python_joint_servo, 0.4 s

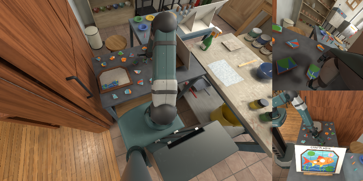R joints 23 52 104 -13 12, 610 -208 37, 6 11 -99, 85 -53 -1, 46, tips 15 5 124, 15 89 125, 7 44 74. Torso joints 727. Base. Camera -3 148 817, 40 -17 -90, -40 -92 0
arm.servo_j([0.399, 0.905, 1.810, -0.222, 0.207])
arm.gripper.move(0.046)
arm.move_thumb(0.015, 0.005, 0.124)
arm.move_index(0.015, 0.089, 0.125)
arm.move_middle(0.007, 0.044, 0.074)
torso.move(0.727)
base.move(0.000, 0.000, 0.000)

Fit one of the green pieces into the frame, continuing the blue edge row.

arm.servo_j([0.406, 0.916, 1.804, -0.232, 0.200])
